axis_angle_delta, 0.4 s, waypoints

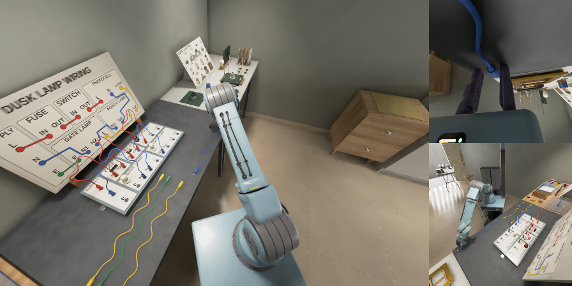R 746 -75 15, 37 -28 -88, 60 80 0, 27. Base. Camera 15 165 678, 63 -17 -76, -26 -97 0

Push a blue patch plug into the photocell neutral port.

position: 0.0 0.1 -0.1; rotation: -0.16 -0.99 0.01 0.4; gripper: 0.1
base: 0.0 0.0 0.0
